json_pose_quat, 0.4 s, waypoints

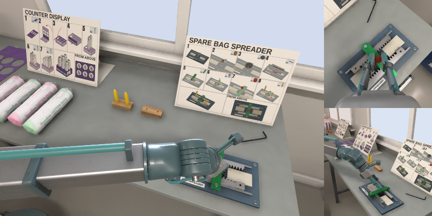R 473 -835 77, 46 -42 -78, -67 -74 0, 18. Base. Camera 178 -721 617, 64 18 -75, 29 -96 2
{"arm": {"position": [0.473, -0.835, 0.077], "rotation": [0.122, 0.880, -0.340, 0.308], "gripper": 0.018}, "base": [0.000, 0.000, 0.000]}

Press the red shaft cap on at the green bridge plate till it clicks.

{"arm": {"position": [0.473, -0.835, 0.072], "gripper": 0.009}}
